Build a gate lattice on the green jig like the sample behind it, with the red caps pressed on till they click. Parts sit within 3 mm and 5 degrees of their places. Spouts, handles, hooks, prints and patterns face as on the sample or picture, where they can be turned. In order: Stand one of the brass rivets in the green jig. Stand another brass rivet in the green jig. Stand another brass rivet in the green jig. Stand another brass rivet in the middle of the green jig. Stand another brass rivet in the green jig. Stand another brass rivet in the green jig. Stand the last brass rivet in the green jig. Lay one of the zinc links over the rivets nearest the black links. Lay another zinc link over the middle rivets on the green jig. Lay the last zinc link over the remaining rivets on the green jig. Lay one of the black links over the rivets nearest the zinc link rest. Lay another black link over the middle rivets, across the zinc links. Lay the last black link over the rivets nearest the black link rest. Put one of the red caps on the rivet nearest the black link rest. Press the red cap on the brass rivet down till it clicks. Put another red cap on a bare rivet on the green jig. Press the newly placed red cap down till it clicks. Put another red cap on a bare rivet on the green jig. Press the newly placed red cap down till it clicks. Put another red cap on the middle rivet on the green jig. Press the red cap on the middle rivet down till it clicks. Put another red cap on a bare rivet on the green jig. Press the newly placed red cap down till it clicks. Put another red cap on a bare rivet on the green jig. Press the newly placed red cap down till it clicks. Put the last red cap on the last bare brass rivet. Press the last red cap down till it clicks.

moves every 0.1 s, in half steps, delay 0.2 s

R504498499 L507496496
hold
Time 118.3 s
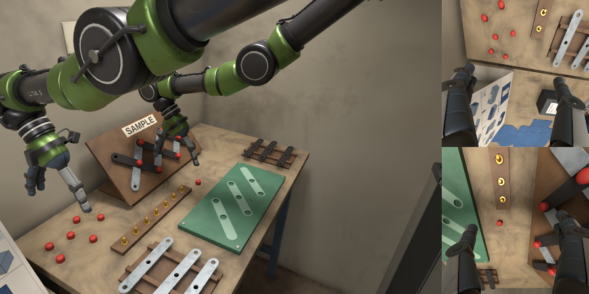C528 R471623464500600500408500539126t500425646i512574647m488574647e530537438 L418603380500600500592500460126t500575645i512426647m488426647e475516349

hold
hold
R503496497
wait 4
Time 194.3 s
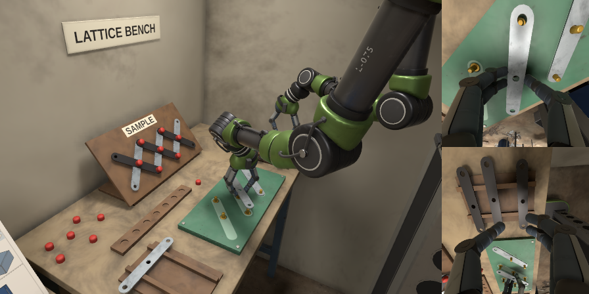C528 R570622518501600500590499456034t500474645i512525646m488525646e627562434 L524642447497600499595503530024t500522646i512481647m488481647e554561373

hold
L499500498
L498502496500502500500
L498506496
L498510496
L498516496500502500500
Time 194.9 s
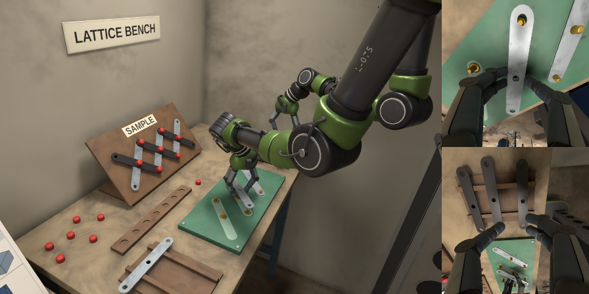C528 R570622518501600500590499456034t500474645i512525646m488525646e627562434 L524643447497600499595504530024t500522646i512481647m488481647e554561373

L498518496
L501518497
L501514497
hold
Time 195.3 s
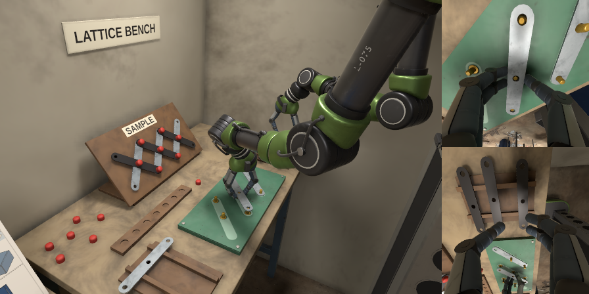C528 R570622518501600500590499456034t500474645i512525646m488525646e627562434 L524645447497600499596504529024t500522646i512481647m488481647e553561374

hold
hold
L499504498
hold
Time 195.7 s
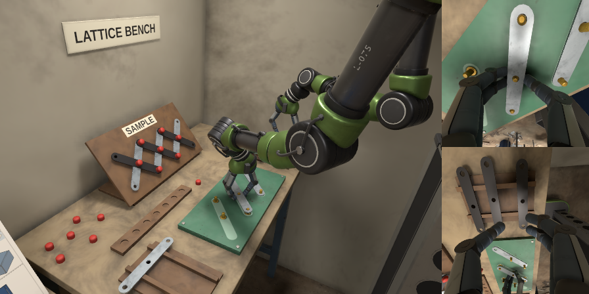C528 R570622518501600500590499456034t500474645i512525646m488525646e627562434 L524646447497600499596503529024t500521645i512481647m488481647e553561374

hold
L501500497t500494498i500506498m500506498
L502498499t500498499i500502499m500502499
L502496499t500501500i500499500m500499500
Lt500502500i500498500m500498500
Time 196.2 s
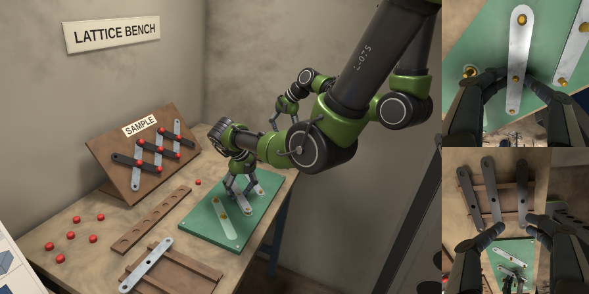C528 R570622518501600500590499456034t500474645i512525646m488525646e627562434 L524646447497600499596503529024t500521645i512480647m488480647e553561375

L502490499t500503500i500497500m500497500
L500482496500498500500t500504500i500495500m500495500
L494472488500490500500
L483466477500480500500i500498500m500498500
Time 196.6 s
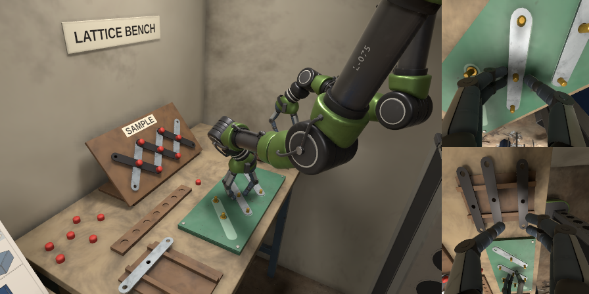C528 R570622518501600500590499456034t500474645i512525646m488525646e627562434 L524645447497600499596503529031t500525645i512477647m488477647e553561374

L468466460500462500500
L454470443500446500500
L440480425500430500500
L430488415500418500500
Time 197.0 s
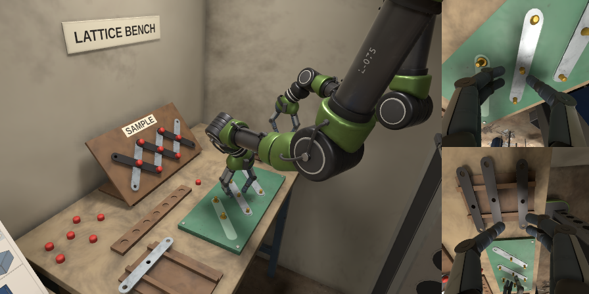C528 R570622518501600500590499456034t500474645i512525646m488525646e627562434 L520640443497600498590503544035t500527645i512475647m488475647e555562368

L425494408498412501500
L421496406498410501500
L421496406498408501500
L421496406499408503500
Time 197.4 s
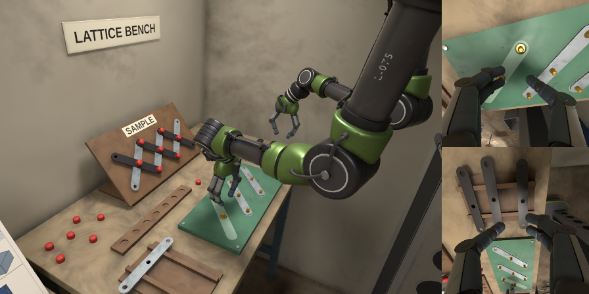C528 R570622518501600500590499456034t500474645i512525646m488525646e627562434 L508639429499600497562503579035t500527645i512475647m488475647e560564359

L423496405499408503500
L423498405499408503500
L423498405498408501500
L421498406498410501500
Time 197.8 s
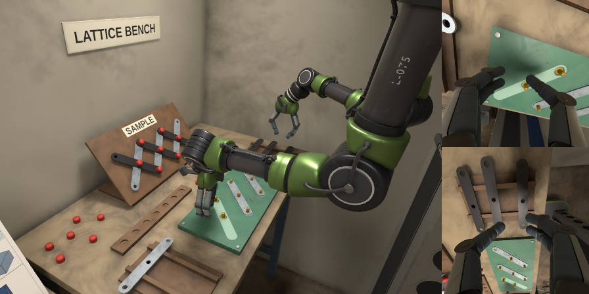C528 R570622518501600500590499456034t500474645i512525646m488525646e627562434 L496638415500600496517504598035t500527645i512475647m488475647e565564354

L421496406498410501500
L421498406498410501500
L421496406499408503500
L421496406499408503500
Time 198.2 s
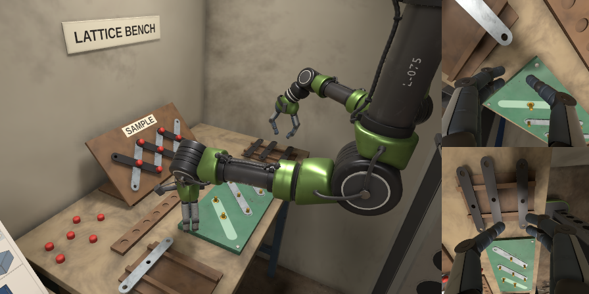C528 R570622518501600500590499456034t500474645i512525646m488525646e627562434 L484638400503600496469504595035t500527645i512475647m488475647e566564353

L422498408499410503500
L426500410498414501500
L435506423498426501500
L448510439498440501500
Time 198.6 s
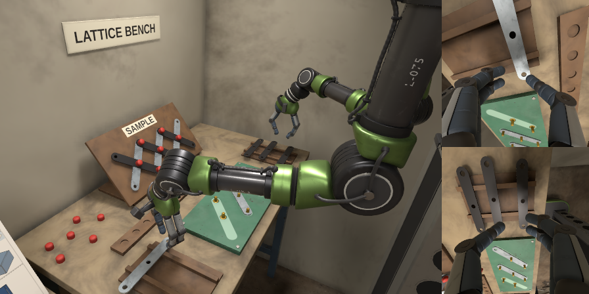C528 R570622518501600500590499456034t500474645i512525646m488525646e627562434 L472638386504600498428504569035t500527645i512475647m488475647e564564354

L465514459496460502500
L483514475
L494508488498490501500
L500504496
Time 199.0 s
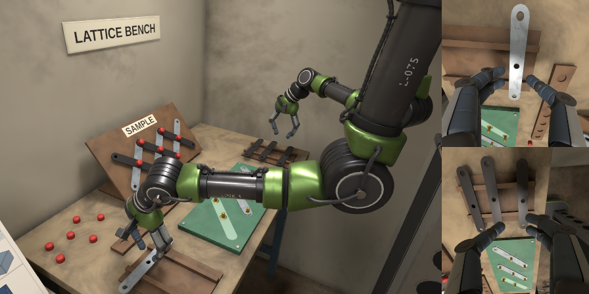C528 R570622518501600500590499456034t500474645i512525646m488525646e627562434 L465640378504600498412504547035t500527645i512475647m488475647e561564354

hold
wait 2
L502504499
L502512499
L503524496
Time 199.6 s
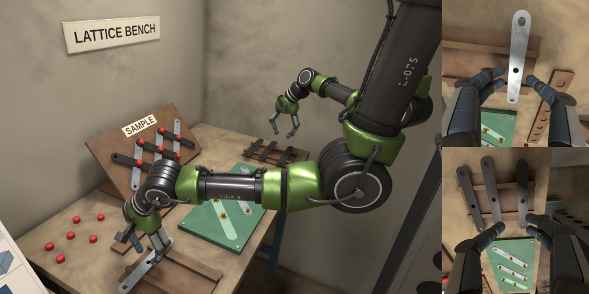C528 R570622518501600500590499456034t500474645i512525646m488525646e627562434 L464641377504600498411504546035t500527645i512475647m488475647e561564354

L503534496501500502500
L503534496
L503528496t500497501i500505500m500505500
L503518496t500496501i500506500m500506500
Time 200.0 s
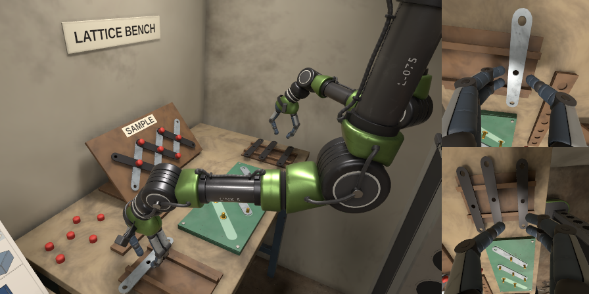C528 R570622518501600500590499456034t500474645i512525646m488525646e627562434 L465644377504600498411504546035t500527645i512475647m488475647e560564354

Lt500495500i500506500m500506500
L502504499t500494500i500506500m500506500
Lt500499500i500506500m500501500
Lt500496499i500503499m500503499
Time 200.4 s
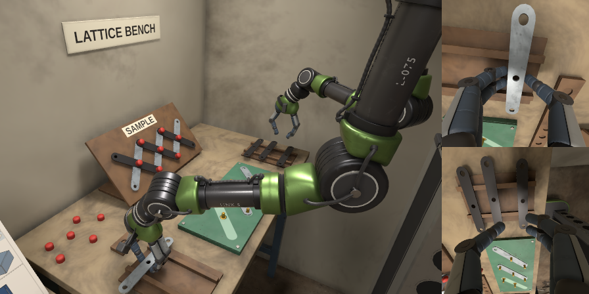C528 R570622518501600500590499456034t500474645i512525646m488525646e627562434 L465647377503600498411504546026t500523646i512480647m488480647e559564354

Lt500493497i500505498m500506498
L500494500t500490496i500506497m500508497
L502486499500502500500i500507497
L503472501
L506460503500506500500
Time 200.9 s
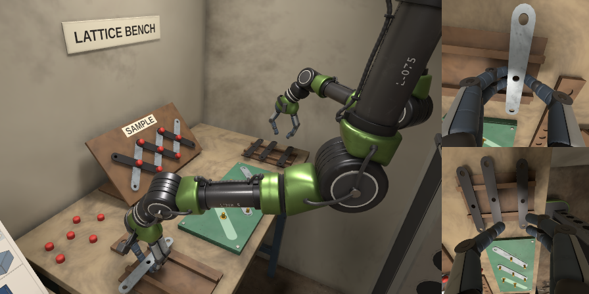C528 R570622518501600500590499456034t500474645i512525646m488525646e627562434 L465647377503600498411504546024t500521645i512481647m488481647e559564354

L515456510501518502500
L525458521500532500500
L536468535500552500500
L546480546500568500500
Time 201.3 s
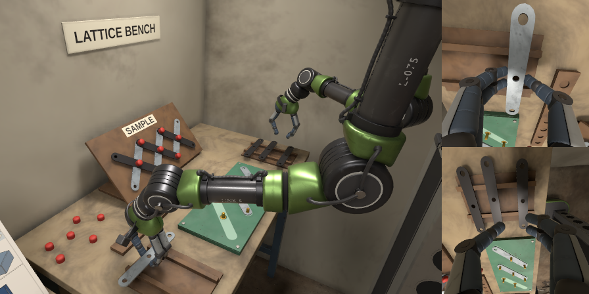C528 R570622518501600500590499456034t500474645i512525646m488525646e627562434 L466641378503600498415503553024t500521645i512481647m488481647e562564354

L556490552500580500500
L561494556501584502500
L562496558503588501500
L563496560503588501500
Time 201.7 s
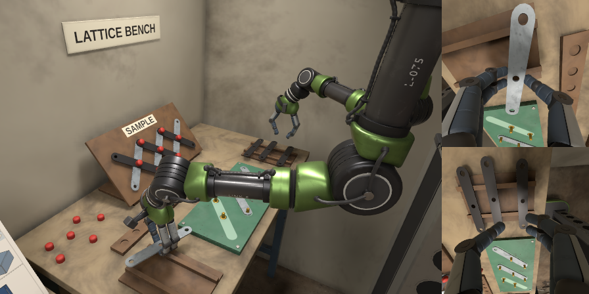C528 R570622518501600500590499456034t500474645i512525646m488525646e627562434 L474639385502600496441504581024t500521645i512481647m488481647e565564353

L563498560502590499500
L563498560502588499500
L562498558502588499500
L562498558502588499500
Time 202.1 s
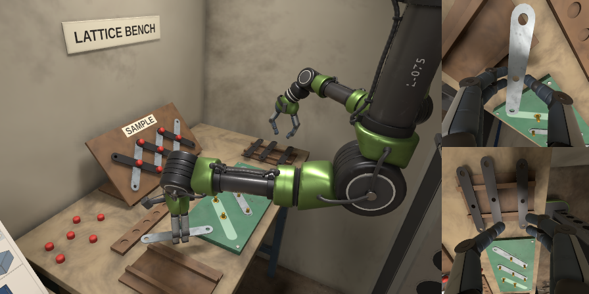C528 R570622518501600500590499456034t500474645i512525646m488525646e627562434 L483639395500600496485504599024t500521645i512481647m488481647e566564353

L562498558502590499500
L562498558502590499500
L562498558502590499500
L562498558500588500500
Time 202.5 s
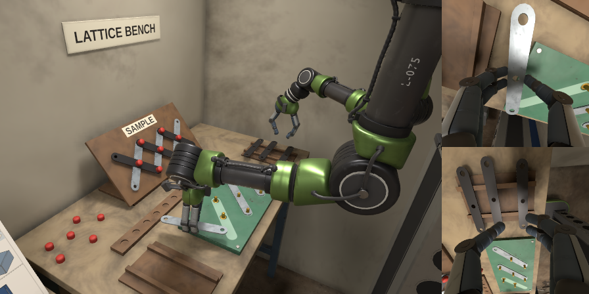C528 R570622518501600500590499456034t500474645i512525646m488525646e627562434 L493639404498600497532504595024t500521645i512481647m488481647e565564354

L562498558500588500500
L562498558500588500500
L561500556501584497500
L556502552501580497500
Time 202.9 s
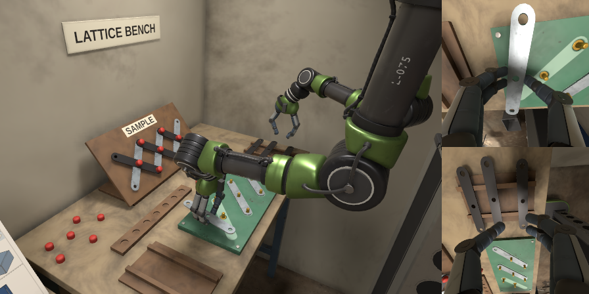C528 R570622518501600500590499456034t500474645i512525646m488525646e627562434 L502639413497600497572504569024t500521645i512481647m488481647e562564356

L547508543501566497500
L536512533500550500500
L522514520500532500500
L514514509
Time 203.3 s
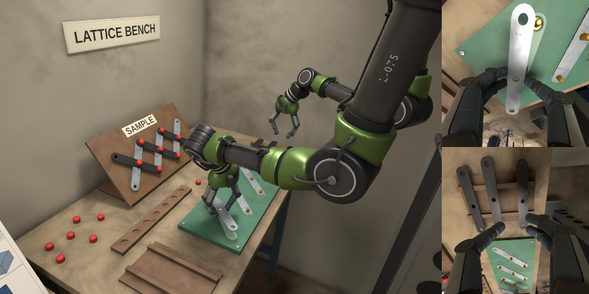C528 R570622518501600500590499456034t500474645i512525646m488525646e627562434 L510640421496600499593504537024t500521645i512481647m488481647e559563360

L506508503
hold
hold
hold
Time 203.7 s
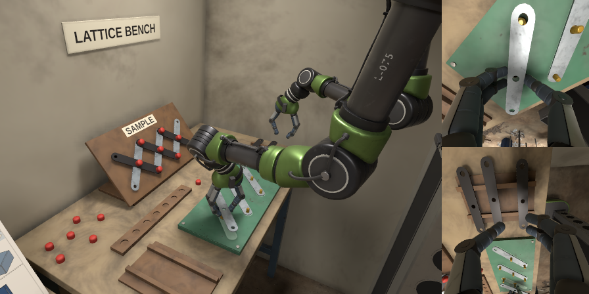C528 R570622518501600500590499456034t500474645i512525646m488525646e627562434 L511642422497600499595504530024t500521645i512481647m488481647e558563361

L501500497
L499502498
L498506496
L498512496499500498500
L500516496
L501520497
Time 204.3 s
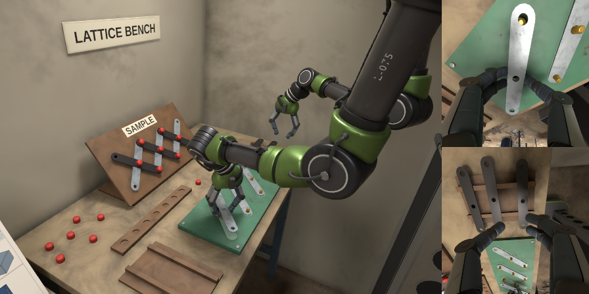C528 R570622518501600500590499456034t500474645i512525646m488525646e627562434 L511643422497600499595504530024t500521645i512481647m488481647e557563362

L501518497
L502514499
L500508500
Lt500492498m500508497
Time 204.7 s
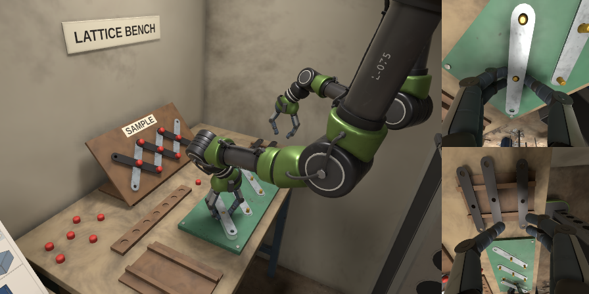C528 R570622518501600500590499456034t500474645i512525646m488525646e627562434 L511646422498600498595503530024t500521645i512481647m488481647e556563362

hold
hold
hold
R504510500 L502502499t500496499i500504499m500504499
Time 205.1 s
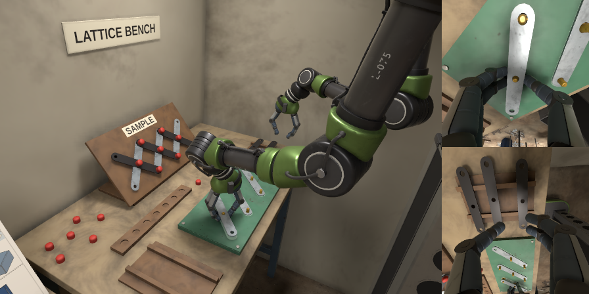C528 R570622518501600500590499456034t500474645i512525646m488525646e627562434 L511646422498600499595503530024t500521645i512481647m488481647e556563363

R512522501 L502498499t500499500i500500501m500500501
R522548502499502498500 Lt500502500i500498500m500499500
R530570502498504496500 L502496499t500503500i500497500m500498500
R533582503 L502490499t500504500i500496500m500496500
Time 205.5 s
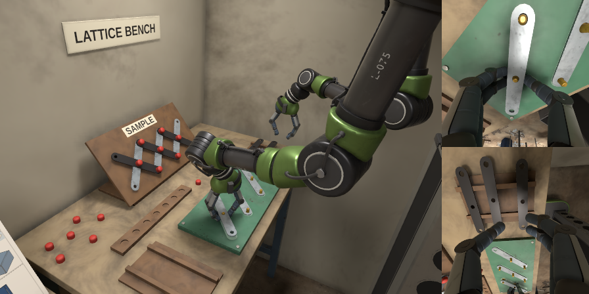C528 R571624518501600500590499456034t500474645i512525646m488525646e626562434 L511646422498600499595503530025t500522645i512480647m488480647e556563363

R533584503498504496500 L501482497i500497500m500497500
R524566503 L501468493501496502500t500501500i500497499m500496499
R516546501 L498458488501488502500t500501500
R509524500 L493454474500474500500i500498500
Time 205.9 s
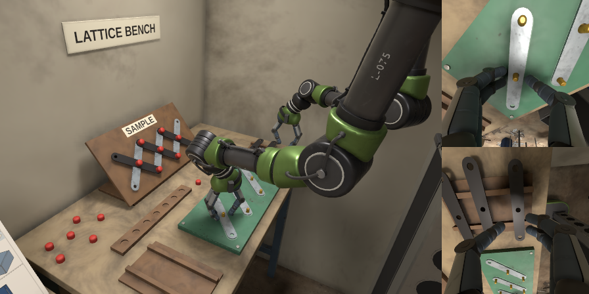C528 R576636519503600498589497454034t500474645i512525646m488525646e625562435 L511645422497600498595503530032t500526645i512476647m488476647e557563362

R505512497 L489456461500456500500
L483464446500438500500
L479472434500424500500
L476480424500416500500
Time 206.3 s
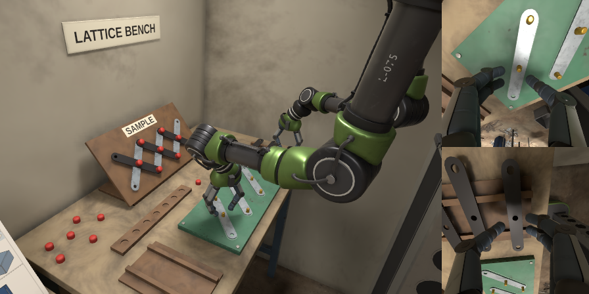C528 R577641519503600498589496454034t500474645i512525646m488525646e625562435 L509638418497600498590503544035t500526645i512474647m488474646e561564357

L474482424500412500500
L474484421501412502500
L474484424501412502500
L474484421501410502500
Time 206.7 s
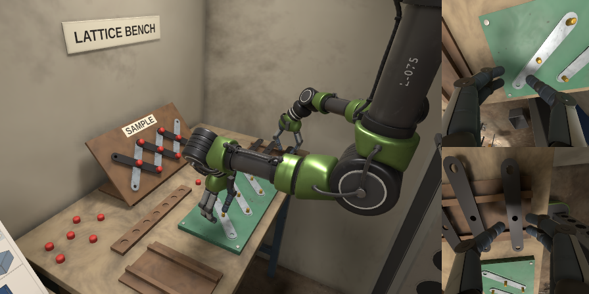C528 R577641519503600498589496454034t500474645i512525646m488525646e625562435 L505635407499600497562503578035t500526645i512474647m488474646e570564351

L474484421501410502500
L474486421501410502500
L473486422501412502500
L473484422501412502500
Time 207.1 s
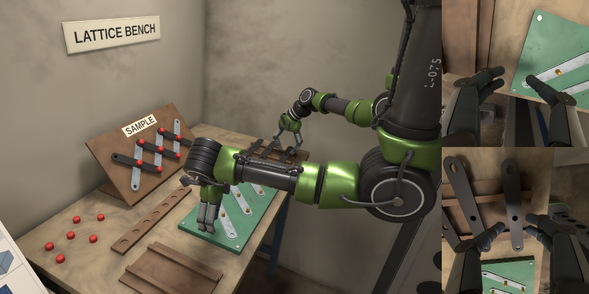C528 R577641519503600498589496454034t500474645i512525646m488525646e625562435 L501632395499600498519502598035t500526645i512474647m488474646e579563349

L473484422500410500500
L474484421500410500500
L474484424500412500500
L476486429501418502500
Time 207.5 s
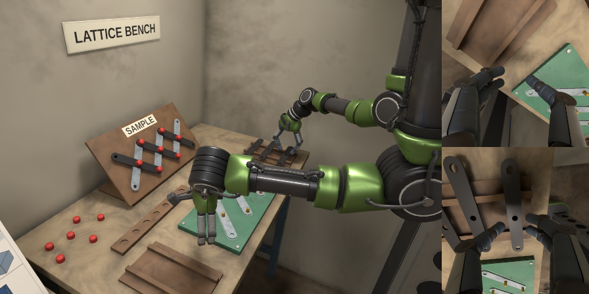C528 R577641519503600498589496454034t500474645i512525646m488525646e625562435 L497630383500600498471502596035t500526645i512474647m488474646e586562349

L478488437501426502500
L483490450501442502500
L488492464498460501500
L493496479498476501500
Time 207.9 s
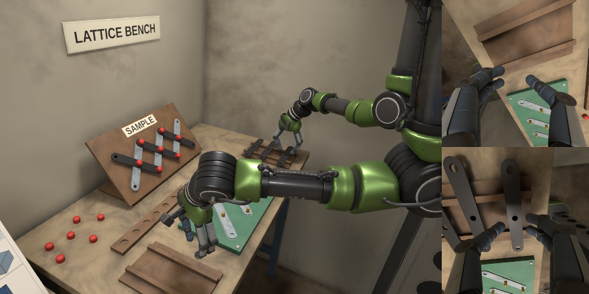C528 R577641519503600498589496454034t500474645i512525646m488525646e625562435 L493628372501600500433501574035t500526645i512474647m488474646e590561351

hold
hold
hold
hold
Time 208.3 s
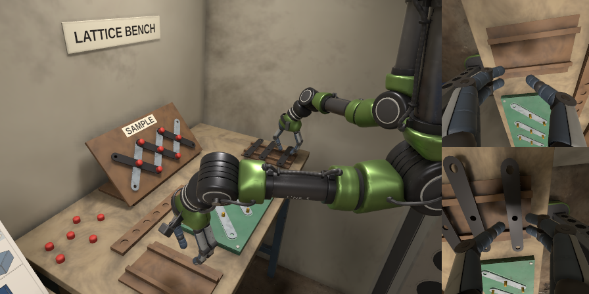C528 R577641519503600498589496454034t500474645i512525646m488525646e625562435 L491628369501600499423501564035t500526645i512474647m488474646e590561351

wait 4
R501500502
hold
hold
hold
R502504499
